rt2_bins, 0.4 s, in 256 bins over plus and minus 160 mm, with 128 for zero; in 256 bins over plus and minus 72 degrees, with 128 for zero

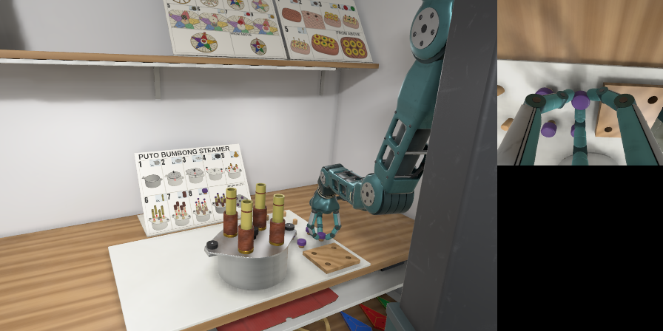R 519 56 38, 0 0 -100, -100 3 0, 23, tips 0 -19 152, 18 11 152, -17 10 152. Base. Camera -486 351 573, 96 -4 -28, -4 -100 2

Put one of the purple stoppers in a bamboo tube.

0 116 143 180 128 128 132 241 128 126 129 130 129 129 126 129 130 128 128 128
